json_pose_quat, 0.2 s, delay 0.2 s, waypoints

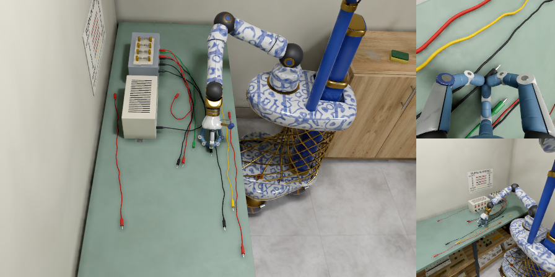R 388 386 6, -4 53 -85, 84 48 26, 5, tips 0 -11 132, 9 5 130, -8 6 133. Base. Camera 438 1528 1397, -2 -65 -76, -100 -6 7
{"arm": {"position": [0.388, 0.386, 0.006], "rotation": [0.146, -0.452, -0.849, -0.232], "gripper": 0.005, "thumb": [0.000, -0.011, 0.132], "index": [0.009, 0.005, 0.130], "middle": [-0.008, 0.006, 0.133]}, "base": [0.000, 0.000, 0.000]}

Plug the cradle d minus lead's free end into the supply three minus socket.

{"arm": {"position": [0.389, 0.380, 0.045], "rotation": [0.150, -0.453, -0.848, -0.229], "gripper": 0.000, "thumb": [0.000, -0.006, 0.130], "index": [0.007, 0.004, 0.129], "middle": [-0.003, 0.002, 0.129]}}
